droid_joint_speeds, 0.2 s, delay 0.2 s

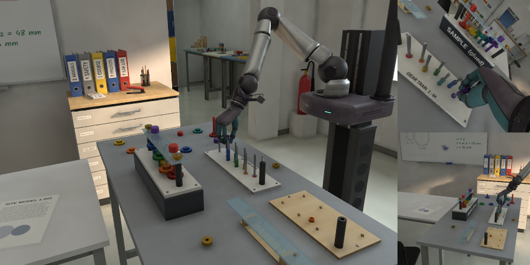R joints 56 53 54 116 64 -20 -107, 530 -48 80, 0 0 -100, 99 17 0, 6, tips 14 37 124, 21 56 125, 4 60 125, -13 54 121, -28 55 110. Torso joints 754. Base. Camera 1109 955 532, -39 -86 -34, -91 42 -4

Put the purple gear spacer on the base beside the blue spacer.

[0.00, 0.06, -0.01, -0.01, -0.10, -0.03, 0.05, 0.93, 0.000, -0.020, 0.005, 0.004, 0.005, 0.000, 0.003, 0.019, 0.004, 0.000, 0.005, 0.000, 0.000, 0.005, 0.000, 0.000, 0.000, 0.000, 0.00]
